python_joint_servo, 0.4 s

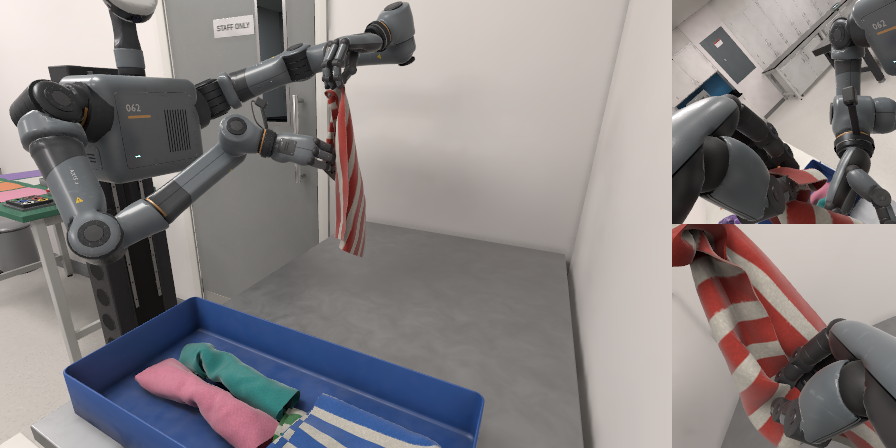R joints 31 15 -50 119 -4 -59 115, 529 151 1127, 23 90 -37, 97 -25 0, 0, tips 18 45 120, 24 58 124, 6 58 123, -13 55 121. L joints 105 61 -102 57 -5 100 84, 555 139 1288, -16 -34 -93, 40 84 -37, 0, tips 18 -43 121, 25 -58 124, 6 -58 124, -13 -53 121. Torso joints 689. Base. Camera 975 -640 1260, -45 83 -32, 88 47 0
right.servo_j([0.533, 0.270, -0.868, 2.077, -0.073, -1.038, 2.005])
right.gripper.move(0.000)
right.move_thumb(0.018, 0.045, 0.120)
right.move_index(0.024, 0.058, 0.124)
right.move_middle(0.006, 0.058, 0.123)
right.move_ring(-0.013, 0.055, 0.121)
left.servo_j([1.833, 1.060, -1.783, 0.998, -0.083, 1.752, 1.469])
left.gripper.move(0.000)
left.move_thumb(0.018, -0.043, 0.121)
left.move_index(0.025, -0.058, 0.124)
left.move_middle(0.006, -0.058, 0.124)
left.move_ring(-0.013, -0.053, 0.121)
torso.move(0.689)
base.move(0.000, 0.000, 0.000)

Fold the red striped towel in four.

right.move_thumb(0.020, 0.062, 0.112)
right.move_index(0.023, 0.043, 0.118)
right.move_middle(0.006, 0.052, 0.121)
left.move_thumb(0.019, -0.057, 0.115)
left.move_index(0.024, -0.046, 0.119)
left.move_middle(0.006, -0.052, 0.121)
